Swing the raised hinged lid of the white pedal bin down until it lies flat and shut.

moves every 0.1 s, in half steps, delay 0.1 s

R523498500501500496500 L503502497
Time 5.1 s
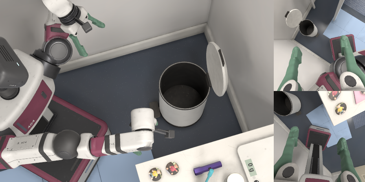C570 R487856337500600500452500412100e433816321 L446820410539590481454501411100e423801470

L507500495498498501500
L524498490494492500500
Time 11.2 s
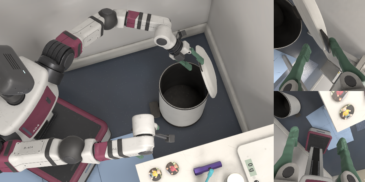C570 R488870337502600500452501412100e433833320 L536932433565570469576436515049e447888467

L414558479484514495500
R515500501 L419566481487512494500
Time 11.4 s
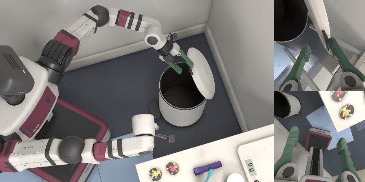C570 R488870337502600500452501412100e434833320 L526937431563566460576437515049e438890471

L426572483491510493500
L438582486493506492500
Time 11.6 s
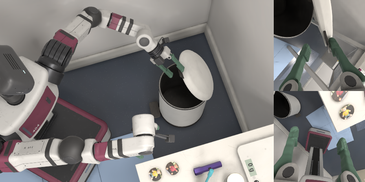C570 R488870337502600500452501412100e434833320 L517944429563563454575436515049e430895472

L447588487497504491500
L456592488499504490500
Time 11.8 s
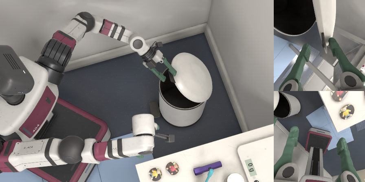C570 R488870337502600500452501412100e434833320 L509953428564559450573434515049e421902469

L465592491501504491500
L478582493503502490500
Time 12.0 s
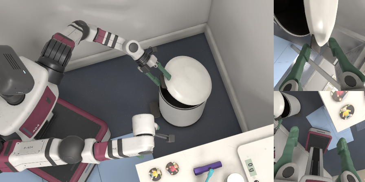C570 R488870337502600500452501412100e433832320 L504963427565556449571431515049e415910463

L488568496504500492500
L494552496502500495500
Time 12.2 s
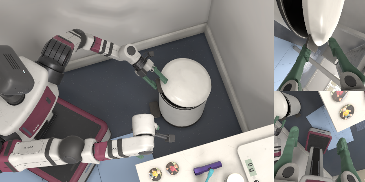C570 R488870337502600500452501412100e433832320 L501972426567554449569429514049e413916456

L497540497501500496500
L500530500501500497500
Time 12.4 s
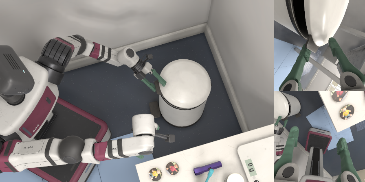C570 R488870337502600500452501412100e433832320 L500978426568553449567427514049e413919452

L500522500
L502514499502500499500
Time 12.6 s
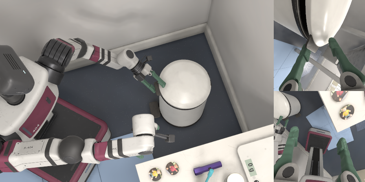C570 R488870337502600500452501412100e433832320 L500981425569552449566426514049e413920449

L502512499501500497500
L502512499
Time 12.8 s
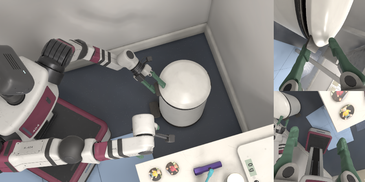C570 R488870337502600500452501412100e433832320 L500982425569552449566426513049e414921448

L502510499
L502510499
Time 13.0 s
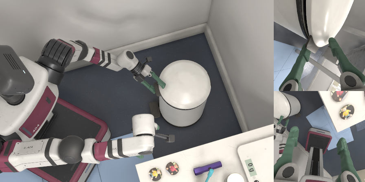C570 R488870337502600500452501412100e433832321 L500983426569551449565425513049e414921447

L502510499
L502510499
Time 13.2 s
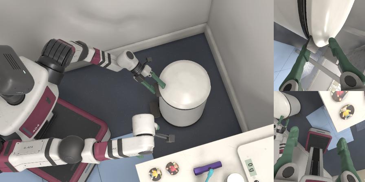C570 R488870337502600500452501412100e433832321 L500984425569551449565425513049e415922447

L500510500502500499500
L498506501
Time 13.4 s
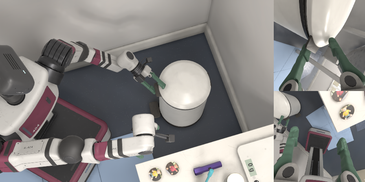C570 R488870337502600500452501412100e433832321 L500985425569551449565425513049e415922446

L496504499
L491504499
